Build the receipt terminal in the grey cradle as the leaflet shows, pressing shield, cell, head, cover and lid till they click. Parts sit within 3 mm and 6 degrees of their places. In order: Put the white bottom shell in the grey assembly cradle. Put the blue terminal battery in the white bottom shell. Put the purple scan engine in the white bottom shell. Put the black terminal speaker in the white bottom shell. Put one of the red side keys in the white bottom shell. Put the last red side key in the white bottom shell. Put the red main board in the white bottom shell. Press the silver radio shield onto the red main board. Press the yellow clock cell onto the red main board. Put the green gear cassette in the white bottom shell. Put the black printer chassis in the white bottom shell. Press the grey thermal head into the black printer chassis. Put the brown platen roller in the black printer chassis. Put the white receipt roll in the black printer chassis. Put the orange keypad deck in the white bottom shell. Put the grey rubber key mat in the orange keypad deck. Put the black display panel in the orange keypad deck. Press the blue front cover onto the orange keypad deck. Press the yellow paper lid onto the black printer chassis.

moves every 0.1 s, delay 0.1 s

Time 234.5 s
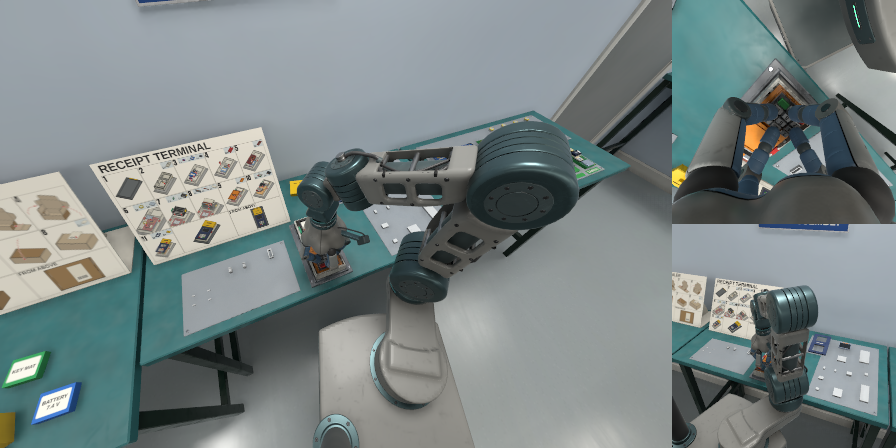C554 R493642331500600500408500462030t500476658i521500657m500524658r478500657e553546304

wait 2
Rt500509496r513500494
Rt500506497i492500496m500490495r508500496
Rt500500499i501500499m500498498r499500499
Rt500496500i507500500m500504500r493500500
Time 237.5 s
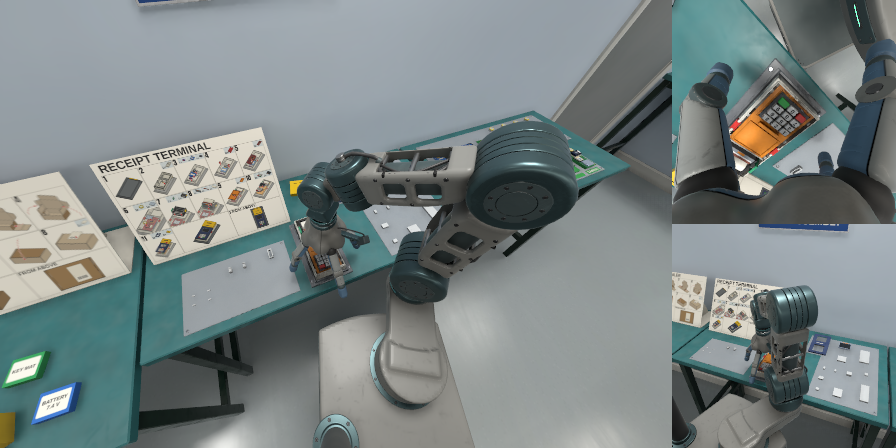C554 R493642331500600500408500462161t500407657i621500640m500593658r378500640e553546304

R505493511500505500500t500502501m500498501
R507495518500508500500t500505502i498500502m500492503r502500502e501498503
R509498524500511500500t500505500i501500500m500496500r499500500
R511499527500512500500t500503499
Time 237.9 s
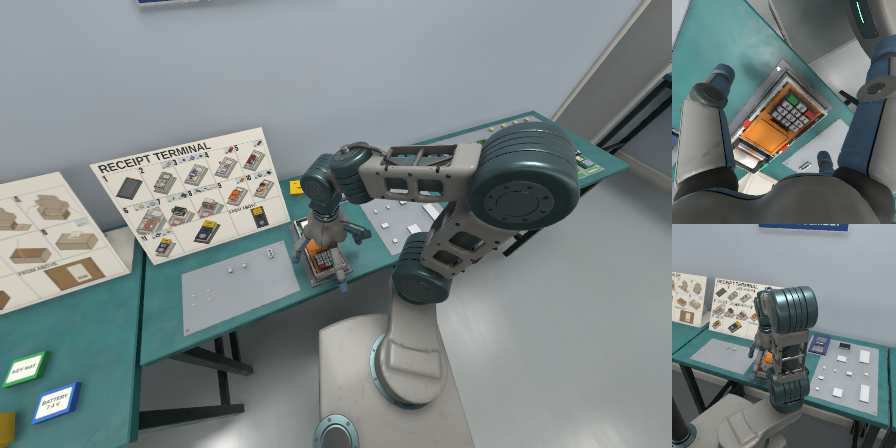C554 R495639336500600500405500469161t500410658i623500638m500590659r376500638e554545305

R510500527500512500500t500502499i501500499m500500499r499500499
R510500527500512500500t500503501i498500502m500495501r502500502
R510500528501512501500t500504500i499500500m500497499r501500500
R510500527501512500500i500500499m500491499
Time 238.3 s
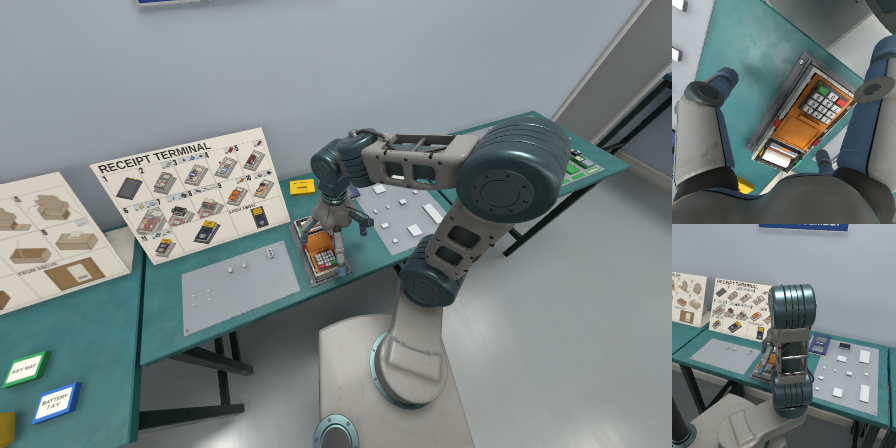C554 R499639347500600499401500486153t500414658i624500638m500586659r376500638e551545307

R511500527500512500500t500509499i501500499m500492499r499500499
R510500527500512500500t500505500m500498500
R510500528500512500500t500504501i500500501m500496501r500500501
R510500527501512500500t500504500i500500501m500496500r500500501
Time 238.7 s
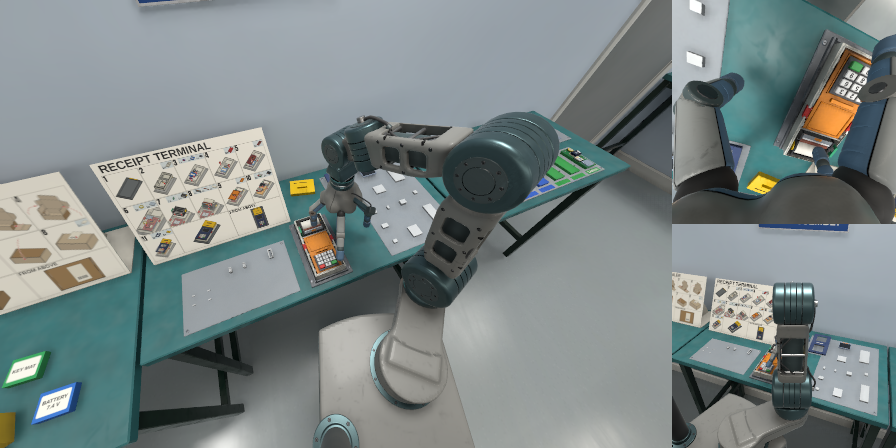C554 R504639359499600499400499504137t500423658i624500638m500578658r376500638e549546311

R511500527501512500500t500510499m500490499
R511500527500513500500t500509499m500491499
R510500528500512500500t500510499m500490499
R510500528500512500500t500503500m500497500
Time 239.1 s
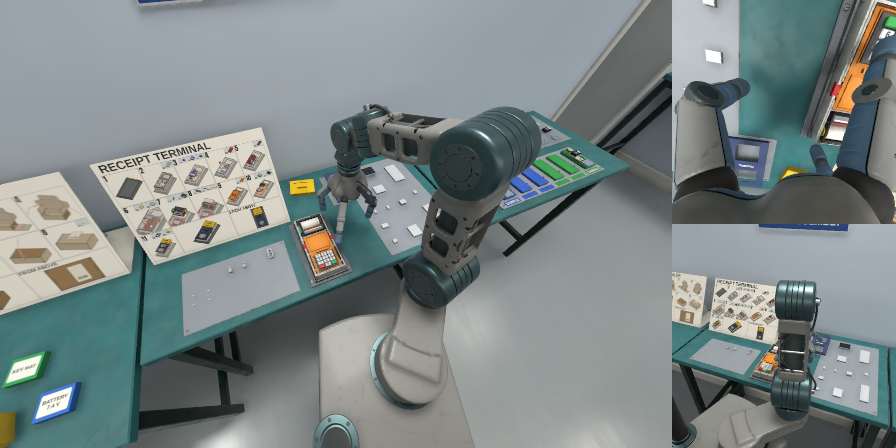C554 R508639371499600499403499522120t500432657i624500638m500570658r376500638e547547317

R510499527501512500500t500507500i498500502m500491500r502500502
R510500527501512500500i500500499m500495500r500500499
R510500527500512500500t500505500m500490500
R511500527500512501500t500505500m500495500
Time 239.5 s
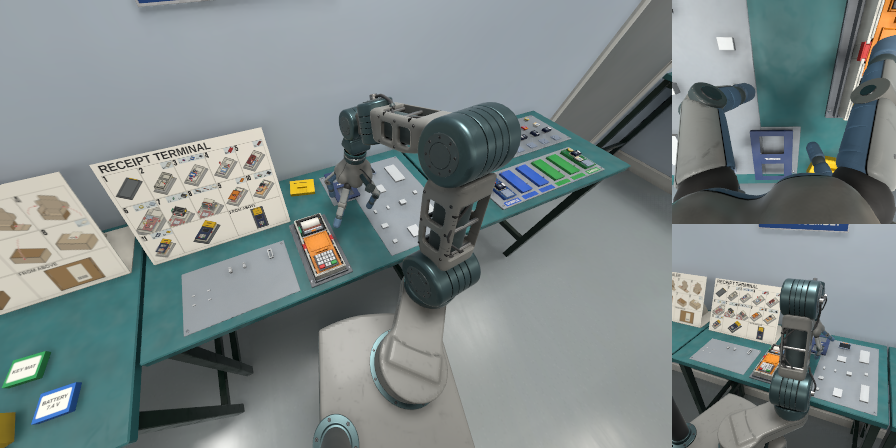C554 R513639383499600499408499539104t500439657i623500639m500562657r377500639e545548323

R511500527500512501500t500505500m500495500
R510500528500512500500t500505500m500495500
R510500528500512500500t500501500m500498500
R510500527500512500500t500504499i499500501m500493499r501500501
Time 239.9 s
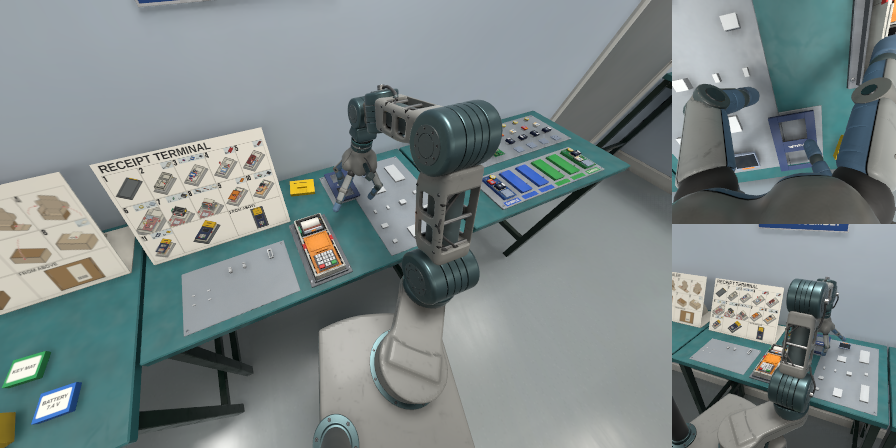C554 R517639395498600498417499556091t500445657i624500638m500555658r376500638e543551332

R510500527501512500500t500505500i500500499m500495500r500500499
R510501527501512500500t500501500i500500499m500499500r500500499
R510500527500512500500t500504500i498500501m500494499r502500501
R511500527500512500500t500504500i501500500m500495500r499500500
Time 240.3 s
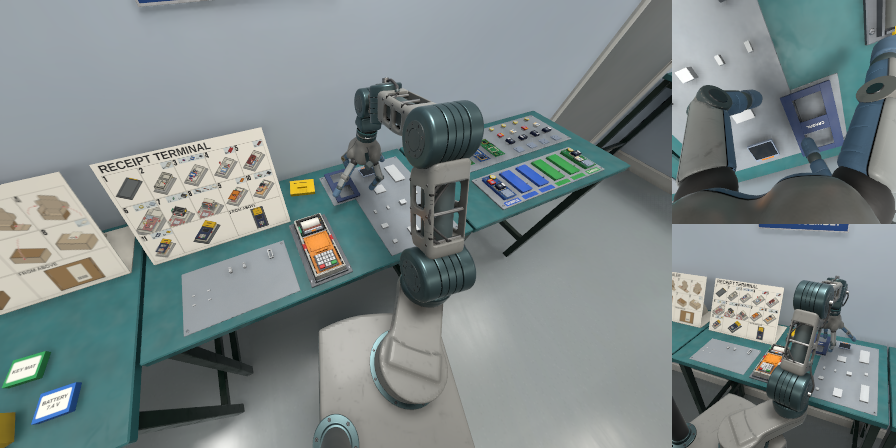C554 R521639405497600499427499568082t500449657i623500638m500550657r377500638e543555340

R510500528500512500500t500511500m500488500
R510500528500512500500t500511501m500489501
R510500527500512500500t500511500m500489500
R510501527500512500500t500502500m500499500
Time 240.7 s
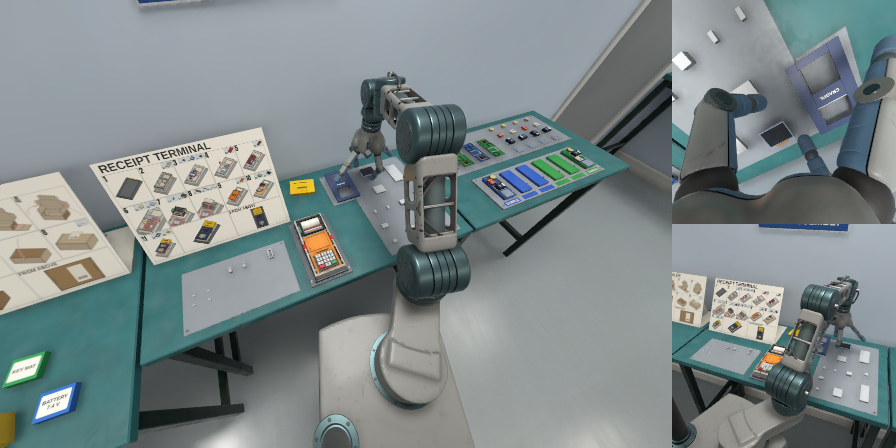C554 R526639418497600498442500582063t500459657i624500638m500540657r376500638e542562350

R510502527500512500500t500504499i498500501m500493498r502500501
R509503525500511500500t500505500i499500500m500495500r501500500
R507505519500508500500t500506500i500500499m500496500
R504509511501505500500i501500499m500497501r499500499
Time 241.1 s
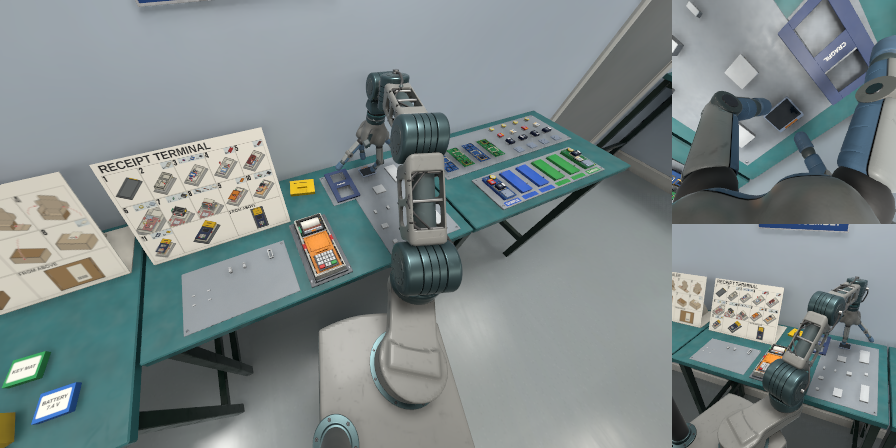C554 R530640428497600498456500590051t500464657i623500639m500534657r377500639e542571359

R502509505t500504500m500496500
R501505501t500501500m500499500
Rt500503499i500500501m500496498r500500501
Rt500502500m500498500
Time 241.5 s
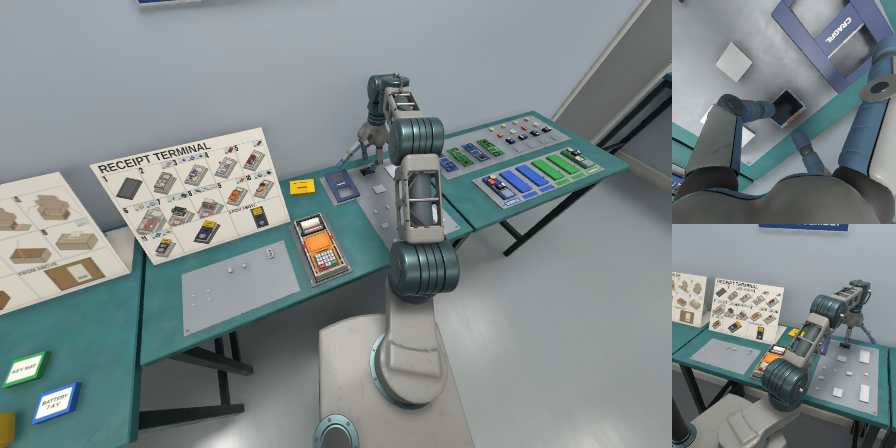C554 R531643432497600499462500592040t500470657i624500638m500530657r376500638e542574362

Rt500502499i499500501m500496499r501500501
Rt500505498i495500504m500492497r505500504
Rt500499501i500500499m500502501r500500499
Rt500501500i501500500m500499500r499500500
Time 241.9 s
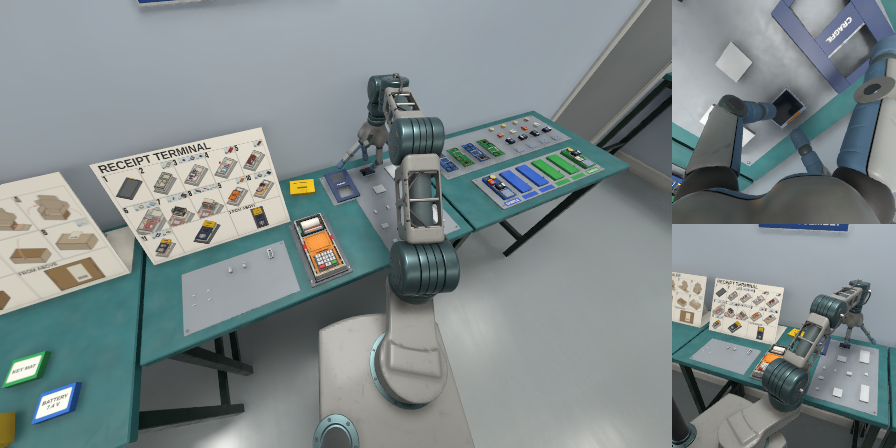C554 R531643432497600499461500592033t500474656i622500640m500525656r378500640e542573362

Rt500504499i497500503m500494498r503500503
Rt500501500i501500499m500500501r499500499
Rt500497501i502500498m500504502r498500498
R499503500500500499500t500496502
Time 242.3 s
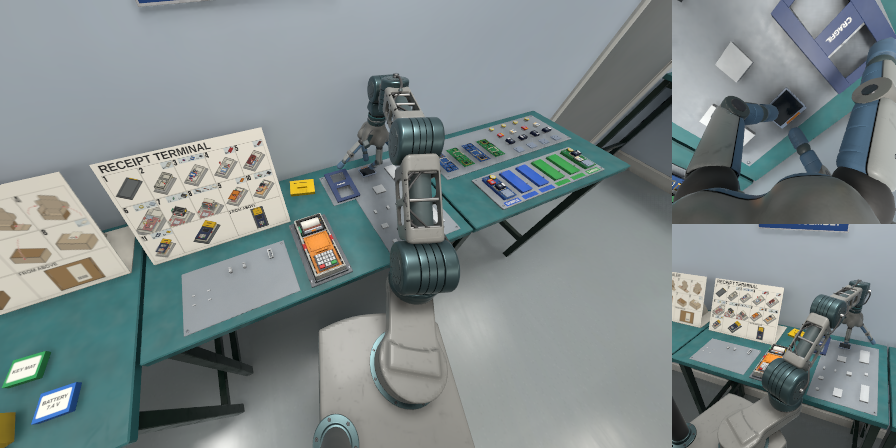C554 R531643432497600499461500592027t500476656i621500641m500522655r379500641e542573362

R498508499500500498500
R498512498501500498500
R499513498501500498500
R500512499
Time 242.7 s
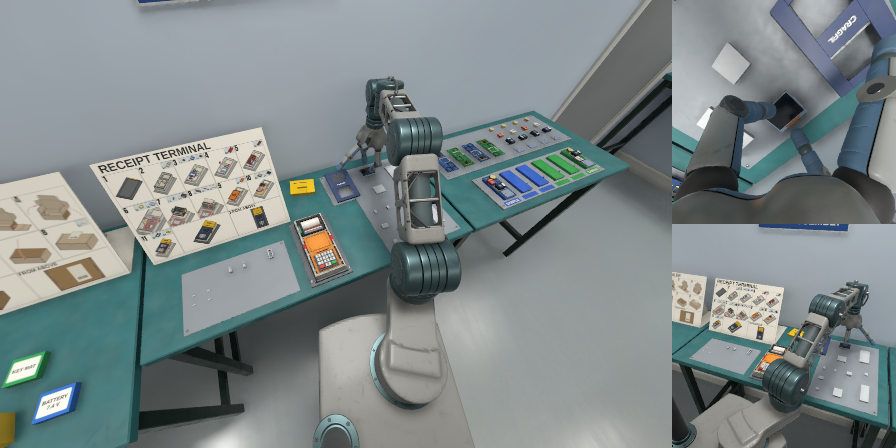C554 R531646432498600499461500592036t500472658i624500638m500527657r376500638e541573361

R499510499500500499500
R500506500
R500502500
hold
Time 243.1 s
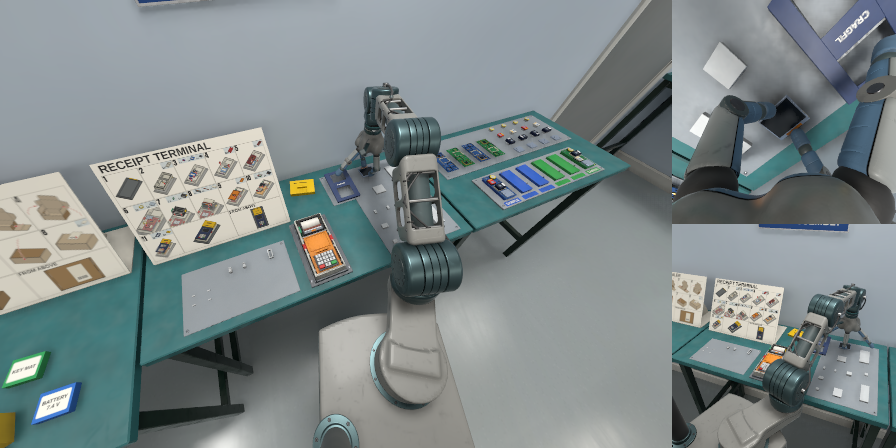C554 R531650432500600500461500592037t500472658i624500638m500527657r376500638e540573361

Rt500506500m500495500
hold
Rt500506500m500495500
Rt500506500m500495500
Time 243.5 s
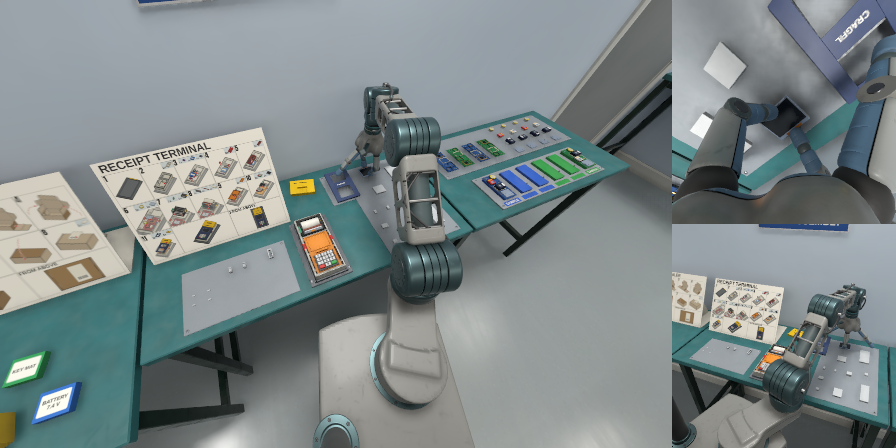C554 R531650432500600500461500592028t500477658i624500638m500524657r376500638e540573361

Rt500502499m500498499
Rt500505497i496500504m500493497r504500504
Ri494500505r506500505
Ri493500506r507500506
Ri493500505r507500505
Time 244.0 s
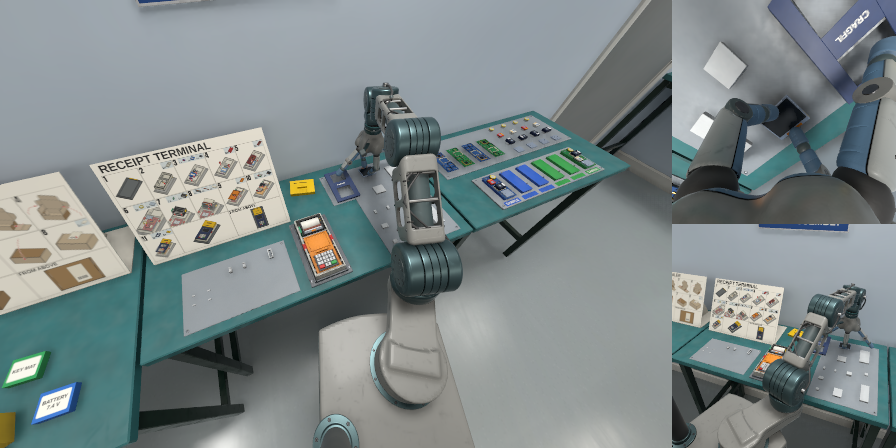C554 R531650432500600500461500592028t500477658i621500641m500524658r379500641e540573361

Ri493500505r507500505
Ri493500505r507500505
R500500500i494500504r506500504
R500492500i495500504r505500504e503501499
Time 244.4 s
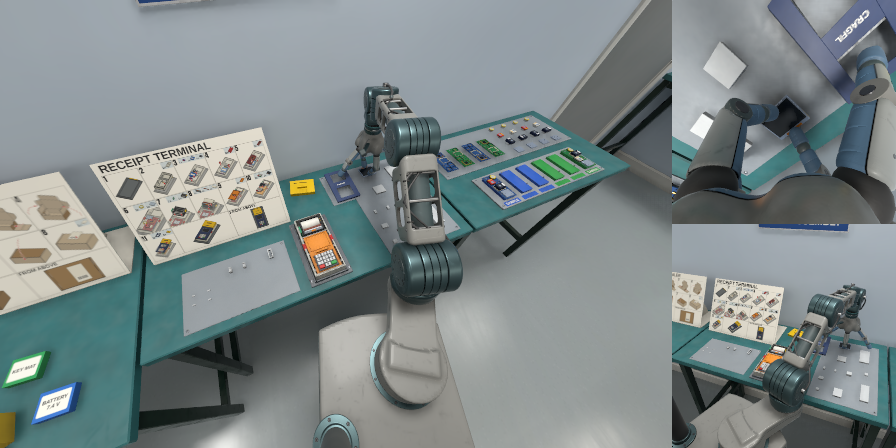C554 R531650432500600500461500592028t500477658i614500646m500524658r386500646e540573361

R500482499500499500500
R497475493500493500500
R492473486500485500500i501500499r499500499
R487480477500476500500
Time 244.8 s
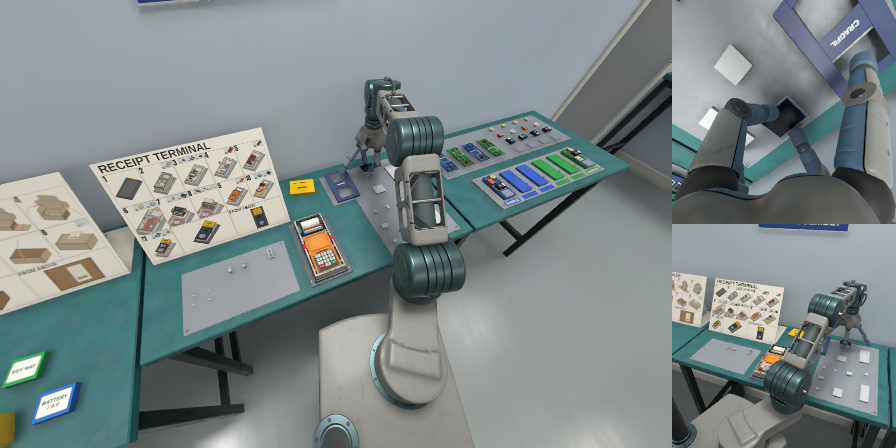C554 R530644431500600500458500591028t500477658i608500651m500524658r392500651e540571359

R486490471500470500500
R484497469499467500500i499500500r501500501
R483499469499466500500
R483499469500466500500
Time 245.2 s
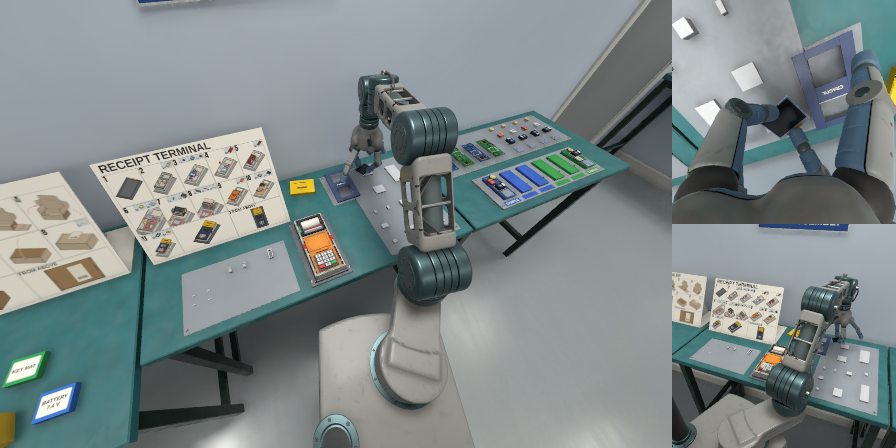C554 R524638419500600500425500566028t500477658i609500650m500524658r391500650e541562350

R484499468500467500500i499500501r498500499
R484500468499467500500
R484500469499467500500r496500497
R483500469499467500500r496500497
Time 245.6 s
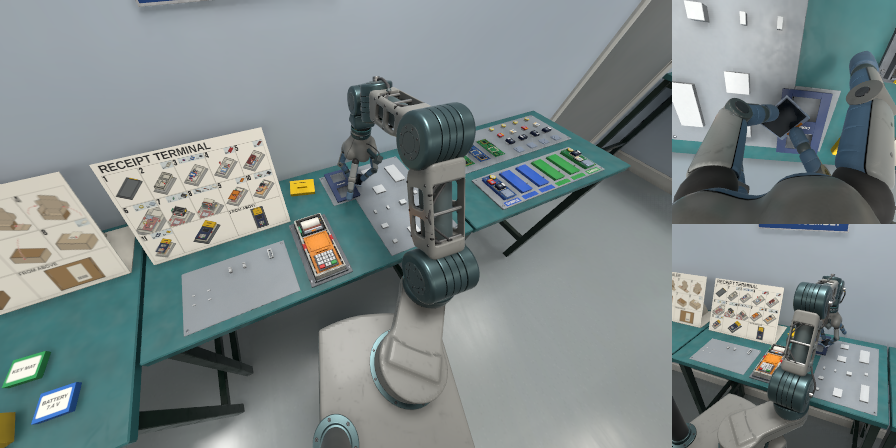C554 R518638408500600501404500527028t500477658i608500650m500524658r391500650e541556340

R484499469499467500500
R483500469500467500500
R484500469500467500500
R484499469499467500500
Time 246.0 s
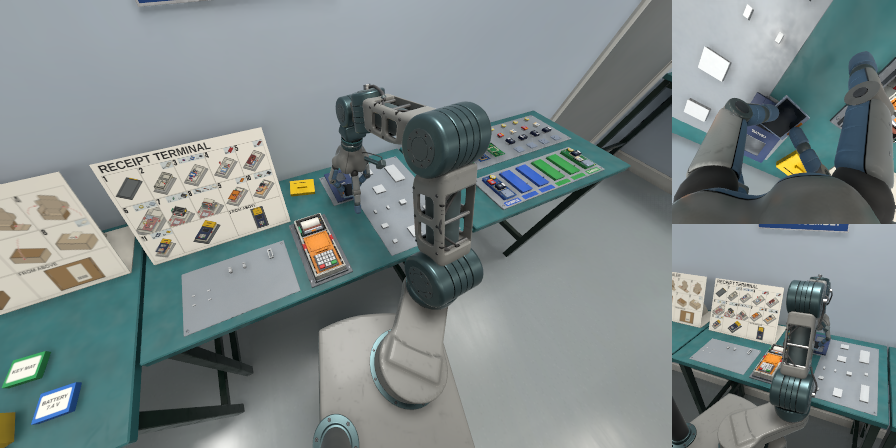C554 R510638392500600501404500472028t500477658i607500651m500524658r387500647e542552331

R484499469499467500500
R483500469499467500500
R484500469499467500500
R484500469499467500500
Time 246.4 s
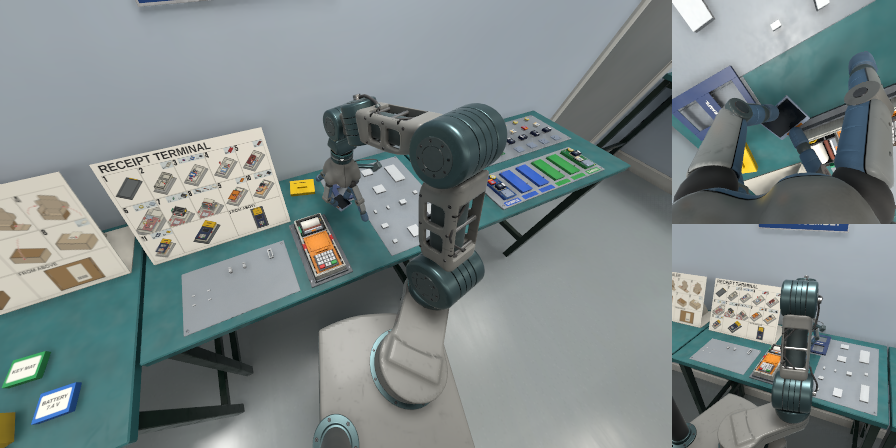C554 R504638381500600500425501434028t500477658i607500651m500524658r386500647e542549323

R484500469500467500500
R483500468500467501500
R483500468499467500500
R484499469499467500500
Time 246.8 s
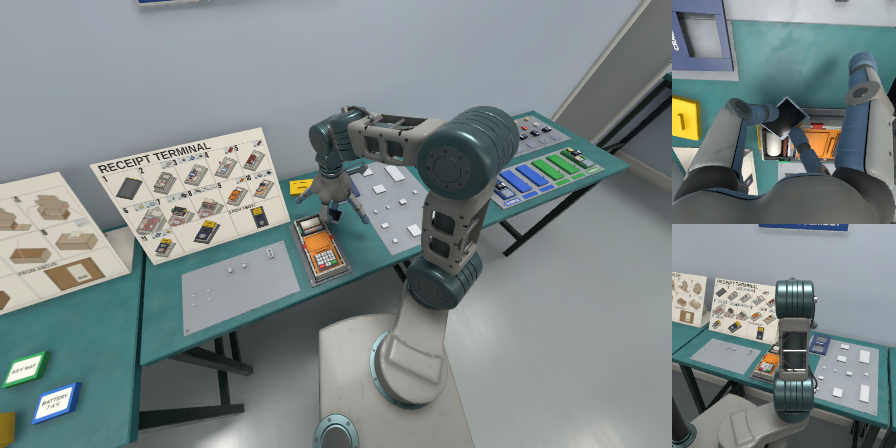C554 R496638366500600501472501404028t500477658i607500651m500524658r386500647e544548317

R484500470500467500500
R485501471500469500500
R487502474499473500500
R491504482499481500500
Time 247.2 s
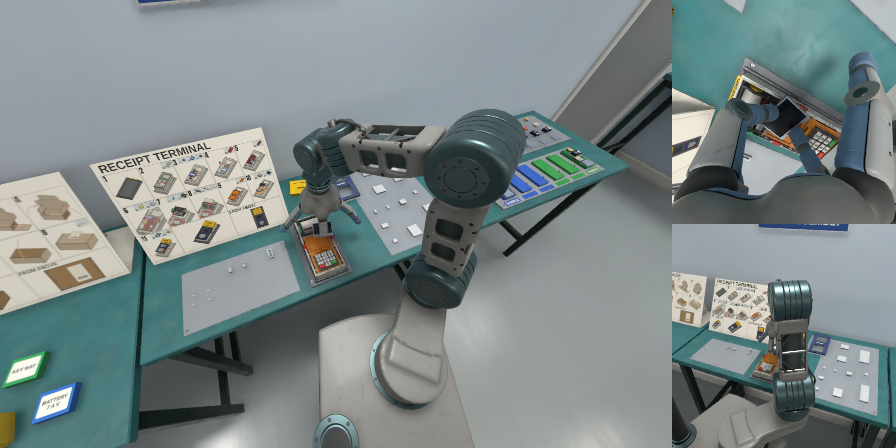C554 R489638352500600501520501402028t500477658i607500651m500524658r386500647e543547313

R495506491500490500500
R498505497500496500500
R499503499
hold
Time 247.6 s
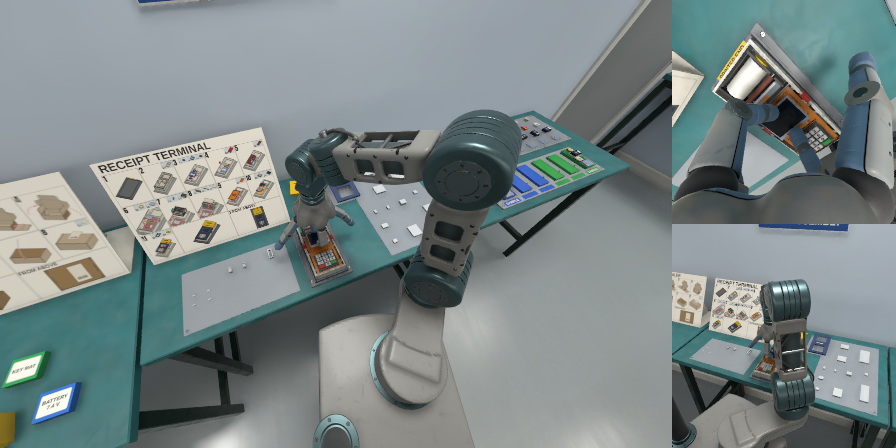C554 R487640347501600500539500408028t500477658i607500651m500524658r386500647e543547312

hold
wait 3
R500500499
R500502499500500501500
R500504499
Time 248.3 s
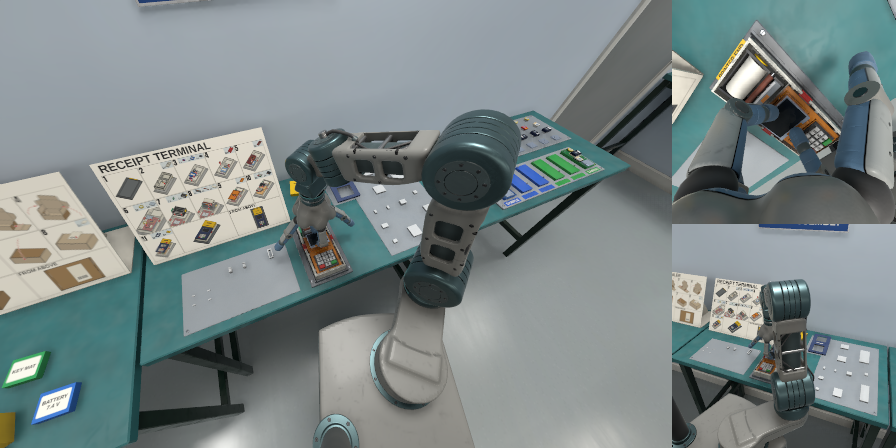C554 R486641347500600500538500408028t500477658i607500651m500524658r386500647e542547312

R501505500
R500504500
R500504500
R500503500
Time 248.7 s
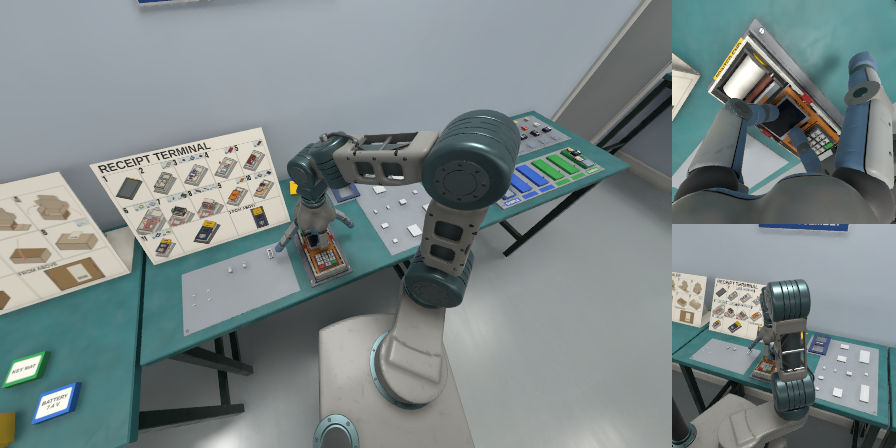C554 R486643347500600500538500408028t500477658i607500651m500524658r386500647e542547313

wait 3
R500500500t500504498i501500499m500494497r498500499
Rt500501499i508500495m500497498r495500496
Rt500498500i514500490m500500499r491500493
Rt500497500i513500490m500501500r491500492
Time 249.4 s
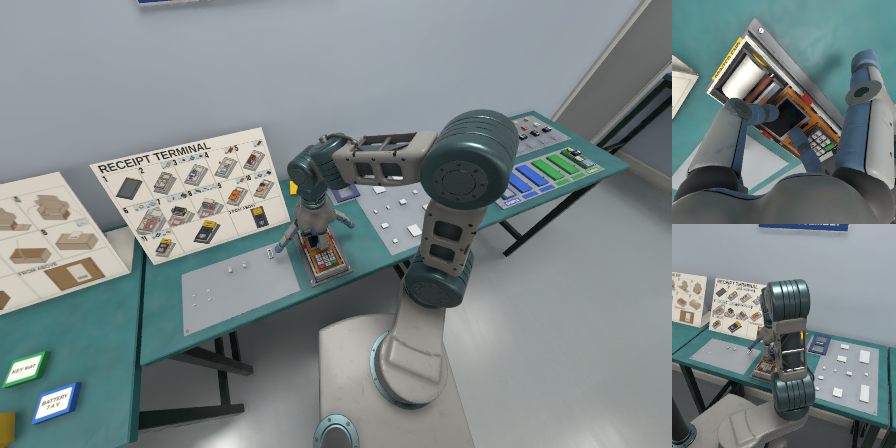C554 R486643347500600500538500408028t500477657i609500650m500524658r385500646e542547313

Rm500502500r495500495
Ri505500495r497500497
hold
hold
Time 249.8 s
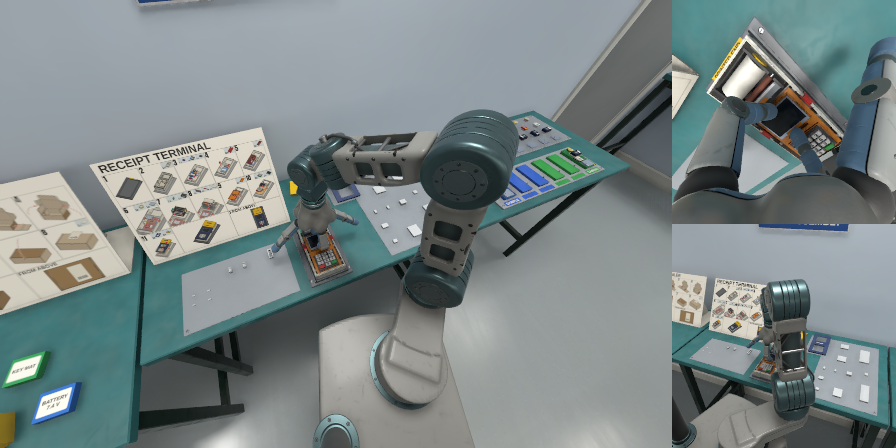C554 R486643347500600500538500408032t500474657i622500640m500525657r377500639e542547313

R500494500
R500489500
R501492500
R500497500
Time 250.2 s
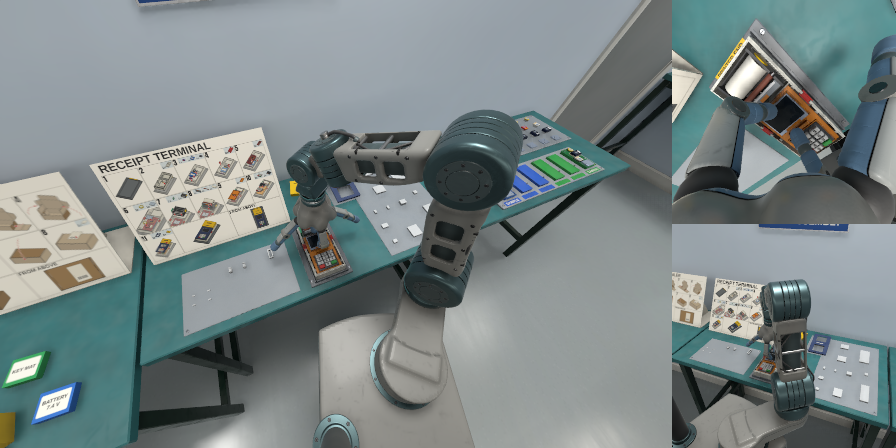C554 R486641347499600500538500408033t500474657i624500638m500526657r376500638e543546312

hold
hold
Rt500497501i499500501m500503501r501500501
Rt500481506i492500507m500519506r508500507
Rt500459506i481500514m500544506r519500514
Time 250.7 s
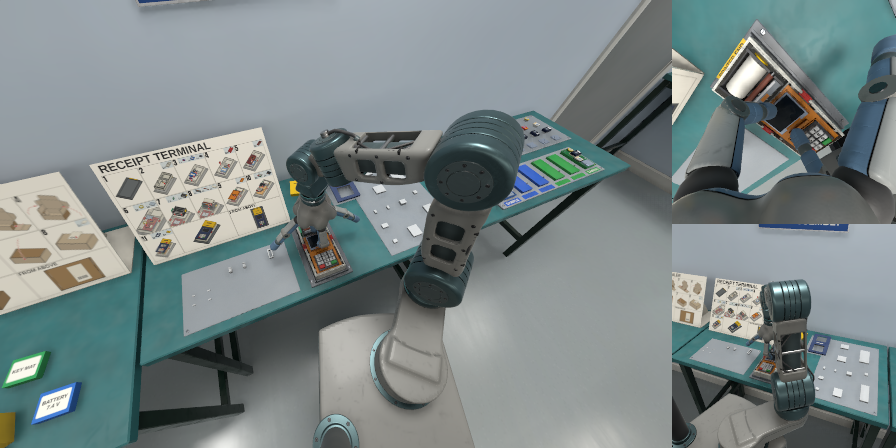C554 R486640347500600500538500408037t500472658i623500639m500528658r377500639e543546312

Rt500446500i474500517m500558500r526500517
Rt500454494i477500513m500549494r523500513
Rt500473494i486500507r514500507
hold
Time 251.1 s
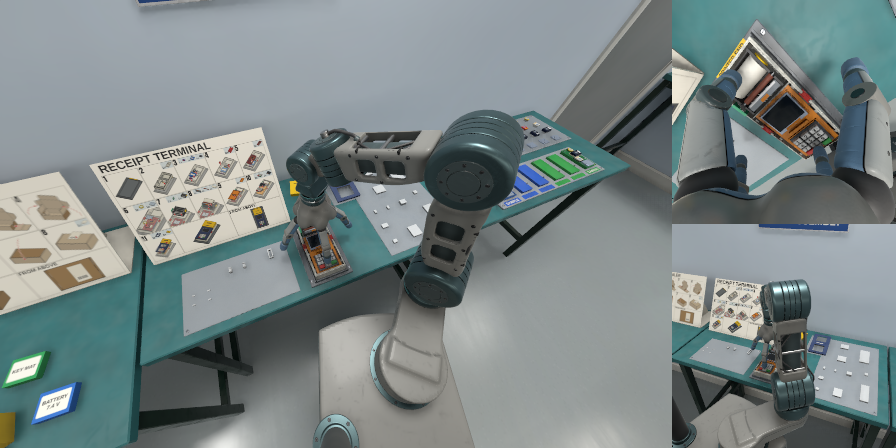C554 R486640347500600500538500408155t500413660i597500656m500586660r403500656e543546312

hold
hold
R501496504500503500500t500502501i496500502m500496502r504500502
R503493508500506500500t500504502i493500503m500493503r507500503
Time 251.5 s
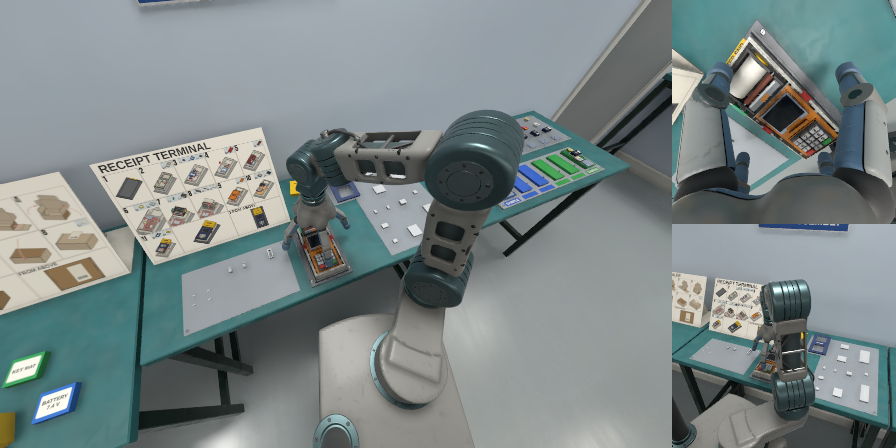C554 R487640347500600500538500408161t500407658i594500657m500593657r406500658e543546312

R505494515500510500500t500501500i498500501m500498501r502500501
R506497521500514500500t500502500i496500501m500496501r504500501
R507499525501517500500t500502498i499500498m500499498r501500498
R508499527501518501500t500508499i493500498m500494498r507500498
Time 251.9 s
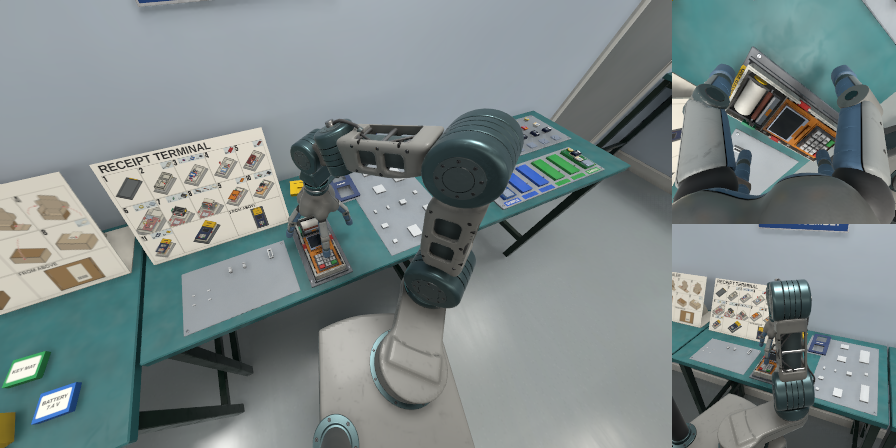C554 R489638354500600500522500402159t500410659i588500659m500588659r412500660e543547313

R509499527501519501500t500509499i493500498m500493498r507500498
R508500527501519500500t500502500i498500500m500498500r502500500
R508501527501519500500t500504501i494500501m500493501r506500501e498506512
R508500527501518501500t500510500i491500500m500491500r509500500
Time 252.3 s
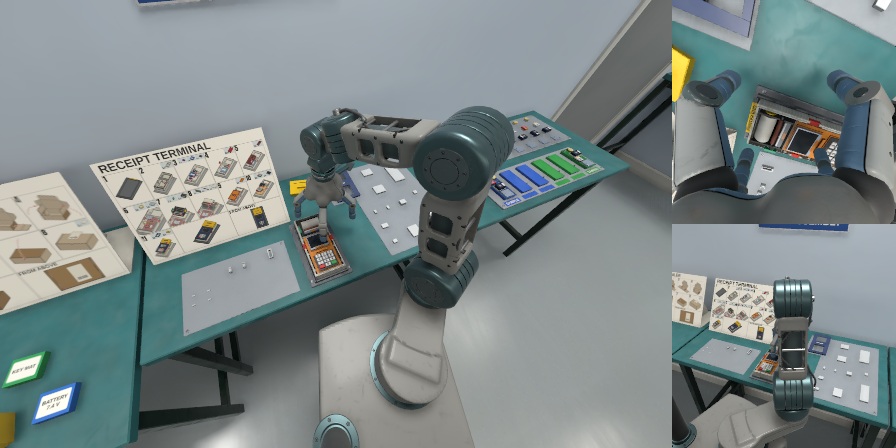C554 R492638364499600501497501400146t500418658i582500658m500582658r418500658e542548317

R509500527501518501500i490500499m500491499r509500499
R507500527501519501500t500499500i500500499m500500499r499500500
R507500527501519501500t500503500i494500500m500493500r506500500
R509500527501518501500t500510500i491500500m500490500r509500500
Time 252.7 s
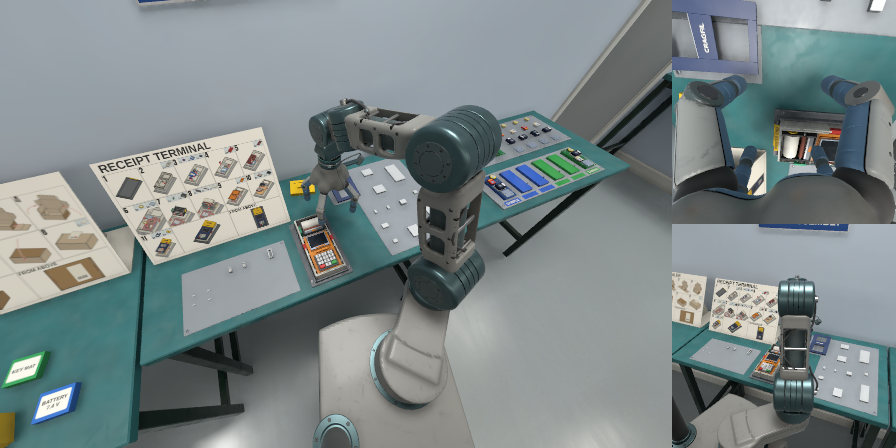C554 R496638378498600502466502406132t500424658i575500658m500575658r424500658e541550323

R509500527501518501500t500510499i489500500r509500499
R508500527501519501500t500510499m500492499r509500499
R508500527501519501500t500504500i496500500m500496500r508500500
R508500527501518501500t500505500i491500500m500495500r509500500
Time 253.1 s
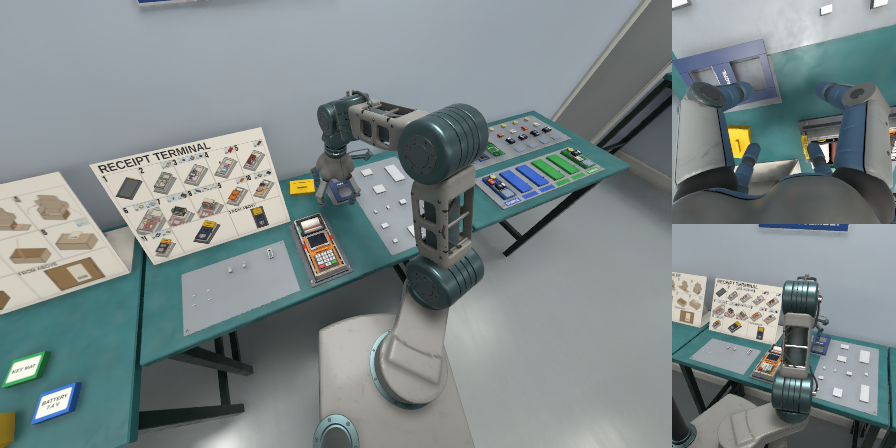C554 R499638389498600504441502419108t500437657i564500658m500563657r435500658e539552329

R508500527500518501500t500505500i496500500m500495500r505500500
R508500527500519501500t500510500i491500500m500490500r505500500
R508501527501519501500t500505500i495500500m500495500r505500500
R508501526501518501500t500505500i490500500m500495500r510500500
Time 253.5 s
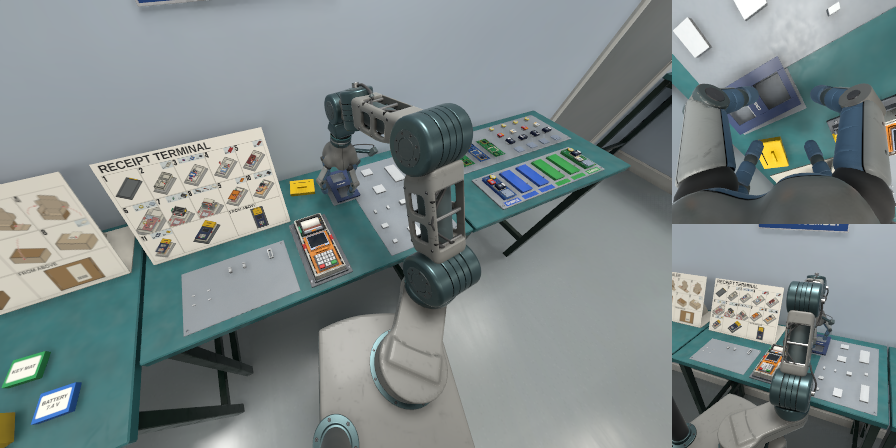C554 R503638401497600504421501439092t500445658i557500658m500556657r443500658e538555336

R508502525501517501500t500505500i495500500m500495500r505500500
R507504522501515501500t500505500i495500500m500495500r505500500
R504508514501510501500t500504500i496500500m500495500r504500500
R502510507i495500499r505500499
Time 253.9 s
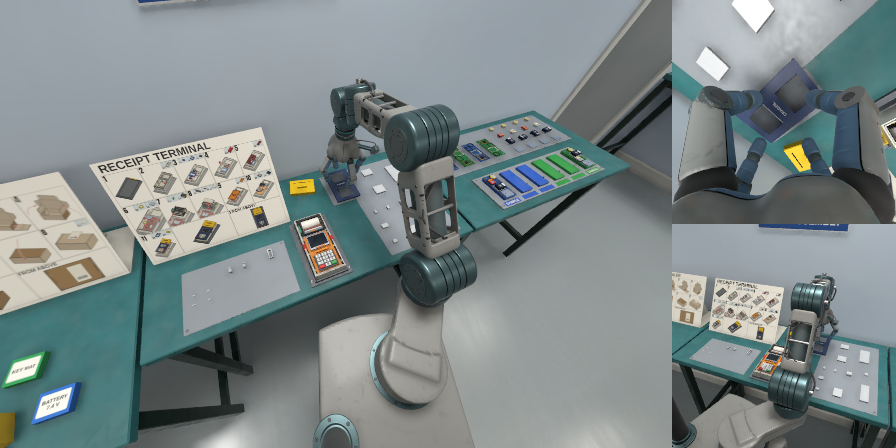C554 R506639411497600506409500459082t500450658i550500658m500551658r450500658e536559342

R501508502500501500500t500505499i492500498m500493499r508500498
Rt500501500i499500500m500498500r501500500
Ri502500500
hold
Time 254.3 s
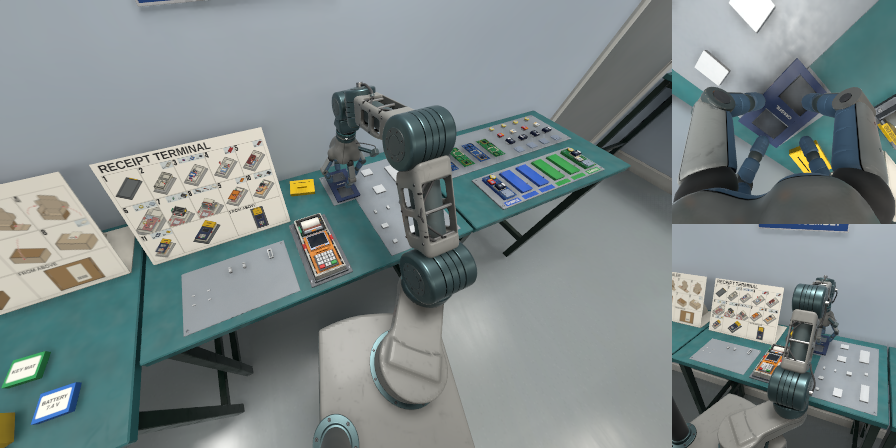C554 R506642412497600506408500461073t500454657i544500657m500546657r455500657e536560344

Rm500501500
Rr499500500
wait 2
R499506500
R499511500
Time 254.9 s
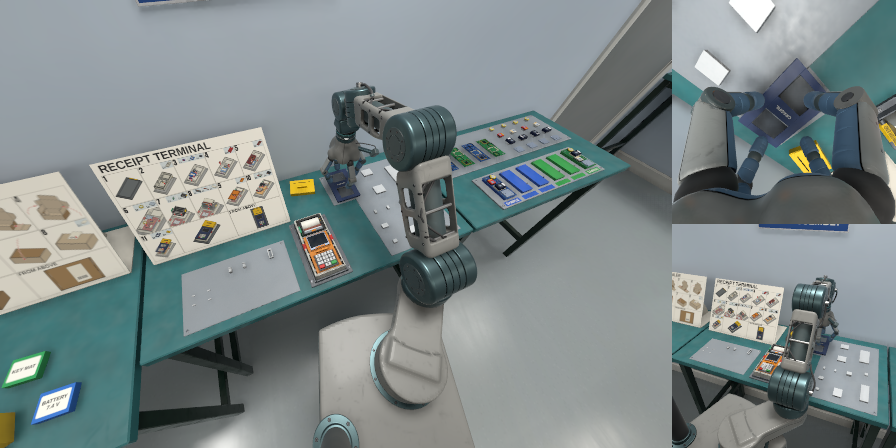C554 R506642412497600506408500461076t500453658i548500657m500547657r453500658e536560344

R499514500500501499500
R499514500
R499512500501500499500
R500509500
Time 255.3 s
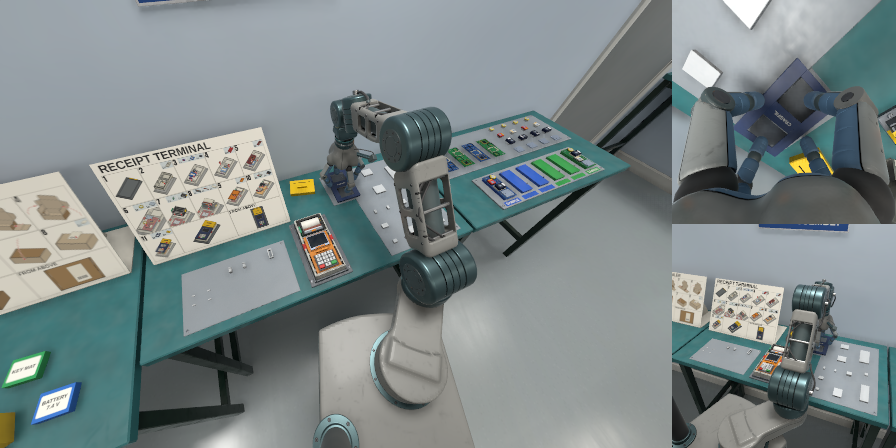C554 R506648412498600506408501462076t500453658i548500657m500547657r453500658e535561345

hold
R500501500
R500501500t500505500i495500500m500494500r505500500
Ri490500500m500490500
